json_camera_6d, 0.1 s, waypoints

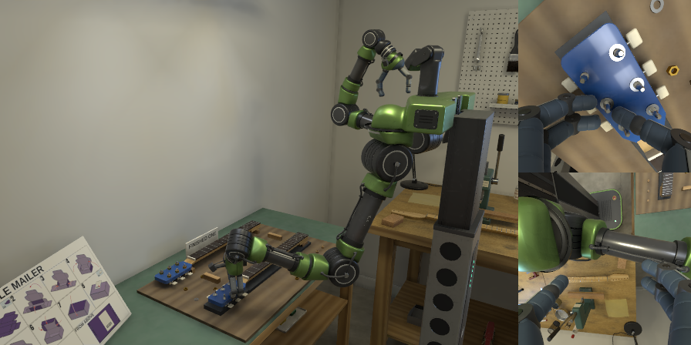R 555 -334 1669, 11 98 14, -82 1 58, 90, tips 0 -54 146, 12 53 147, -12 53 147. L -85 405 1373, -3 94 33, -27 -32 91, 13, tips 0 16 130, 12 -17 131, -12 -11 129. Base. Camera 1672, 1 -96 -27
{"right": {"position": [0.555, -0.334, 1.669], "rotation": [-0.569, 0.177, -0.803, -0.815, 0.011, 0.579], "gripper": 0.090, "thumb": [0.000, -0.054, 0.146], "index": [0.012, 0.053, 0.147], "middle": [-0.012, 0.053, 0.147]}, "left": {"position": [-0.085, 0.405, 1.373], "rotation": [-0.961, 0.067, -0.267, -0.274, -0.323, 0.906], "gripper": 0.013, "thumb": [0.000, 0.016, 0.130], "index": [0.012, -0.017, 0.131], "middle": [-0.012, -0.011, 0.129]}, "base": [0.000, 0.000, 0.000]}

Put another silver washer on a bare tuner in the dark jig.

{"right": {"position": [0.555, -0.334, 1.669], "rotation": [-0.568, 0.178, -0.803, -0.816, 0.002, 0.578], "gripper": 0.090, "thumb": [0.000, -0.054, 0.146], "index": [0.012, 0.053, 0.147], "middle": [-0.012, 0.053, 0.147]}, "left": {"position": [-0.086, 0.388, 1.368], "rotation": [-0.961, 0.068, -0.267, -0.274, -0.323, 0.906], "gripper": 0.015, "thumb": [0.000, 0.018, 0.130], "index": [0.012, -0.016, 0.131], "middle": [-0.012, -0.015, 0.130]}, "base": [0.000, 0.000, 0.000]}
